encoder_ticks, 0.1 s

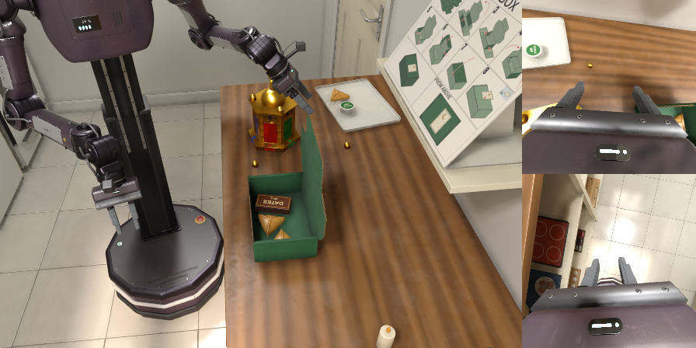R joints 5 10 -33 98 7 -77 28, 500 -74 942, 40 0 -92, 0 -100 0, 35. L joints -32 16 33 131 -13 -77 68, 347 509 1074, 34 54 -77, 91 -39 12, 90. Torso joints 906. Base. Camera 1338 6 1796, -70 24 -67, 36 93 -4
2104,2164,1669,3163,2129,1174,2363,35,1682,2231,2425,3534,1901,1169,2826,90,906,0,0,2048

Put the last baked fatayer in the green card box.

2105,2164,1668,3162,2130,1174,2363,35,1789,2147,2550,3485,1825,1160,2703,90,906,0,0,2048
